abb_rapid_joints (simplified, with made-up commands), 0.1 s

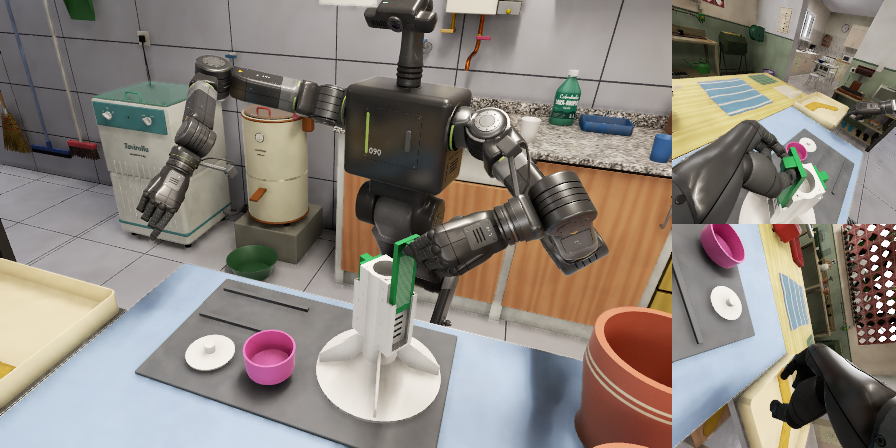R joints 115 58 -124 104 59 -42 15, 559 -318 214, 32 -40 -86, 79 62 1, 20, tips 14 22 124, 16 71 125, 6 43 74, -10 40 66, -21 39 60. L joints 50 48 -13 88 100 -85 23, 489 255 331, -23 -73 -64, -95 32 -2, 5, tips 15 -32 124, 16 -59 125, 6 -45 63, -10 -43 56, -22 -42 51. Torso joints 366. Camera 1085 477 712, -74 -47 -48, -54 84 2
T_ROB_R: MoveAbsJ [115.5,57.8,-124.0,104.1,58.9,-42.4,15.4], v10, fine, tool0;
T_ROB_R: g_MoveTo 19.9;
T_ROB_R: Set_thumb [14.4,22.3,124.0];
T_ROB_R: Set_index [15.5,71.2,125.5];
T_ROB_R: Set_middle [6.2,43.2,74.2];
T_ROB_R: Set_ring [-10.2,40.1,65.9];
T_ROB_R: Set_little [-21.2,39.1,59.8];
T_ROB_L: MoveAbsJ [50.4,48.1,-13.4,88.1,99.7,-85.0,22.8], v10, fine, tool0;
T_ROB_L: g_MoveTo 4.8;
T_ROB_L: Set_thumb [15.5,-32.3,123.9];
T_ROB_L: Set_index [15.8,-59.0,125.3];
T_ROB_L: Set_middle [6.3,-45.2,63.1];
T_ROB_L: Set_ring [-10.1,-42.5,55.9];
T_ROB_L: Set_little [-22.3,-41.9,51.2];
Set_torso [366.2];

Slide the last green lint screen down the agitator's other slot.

T_ROB_R: MoveAbsJ [115.4,57.8,-124.0,104.0,58.9,-42.4,15.3], v10, fine, tool0;
T_ROB_R: g_MoveTo 19.8;
T_ROB_R: Set_thumb [14.7,22.0,123.9];
T_ROB_R: Set_index [15.3,70.3,125.3];
T_ROB_R: Set_middle [6.1,43.2,74.2];
T_ROB_R: Set_ring [-10.3,40.0,65.9];
T_ROB_R: Set_little [-20.8,39.2,59.8];
T_ROB_L: MoveAbsJ [46.0,48.0,-12.7,88.6,99.3,-82.9,20.1], v200, fine, tool0;
T_ROB_L: g_MoveTo 0.0;
T_ROB_L: Set_thumb [17.4,-61.1,112.0];
T_ROB_L: Set_index [20.9,-30.2,111.4];
T_ROB_L: Set_middle [6.3,-45.3,63.4];
T_ROB_L: Set_ring [-10.2,-42.7,55.7];
T_ROB_L: Set_little [-22.0,-41.9,51.6];
